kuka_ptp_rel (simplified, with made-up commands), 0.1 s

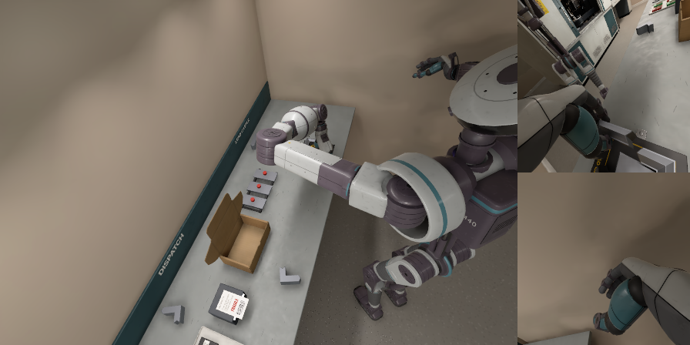R joints 45 94 -47 132 21 -49 149, 614 -437 368, 72 44 -54, 53 -85 0, 42, tips 22 27 153, 34 90 154, 9 89 154. L joints 93 31 -109 89 113 -87 -125, 579 122 86, 9 3 -100, 100 2 9, 24, tips 22 -36 153, 34 -81 155, 9 -79 155. Torso joints 564. Base. Camera -244 632 1204, 63 -12 -77, -38 -91 -17

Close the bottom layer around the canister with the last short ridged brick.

R: PTP_REL {A1 -0.08, A2 -0.15, A3 -0.06, A4 -0.09, A5 -0.01, A6 -0.04, A7 -0.09}
R: GRIP(42.3)
L: PTP_REL {A1 -0.75, A2 -0.22, A3 -0.19, A4 -0.74, A5 -0.12, A6 0.52, A7 -0.69}
L: GRIP(8.9)
